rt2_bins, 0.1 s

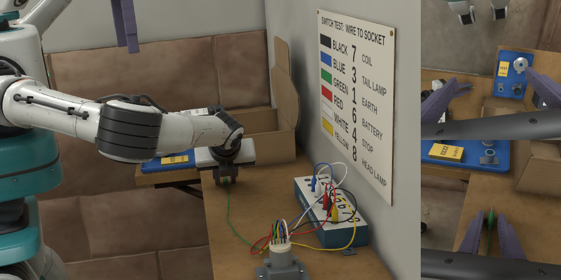R 504 -119 17, 20 68 -71, 96 -29 0, 26. L 342 26 351, 0 0 -100, 0 100 0, 128. Camera 135 -1183 507, 29 90 -33, 94 -34 -10

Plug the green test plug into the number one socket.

0 128 128 128 128 128 128 255 128 128 128 128 128 128 0
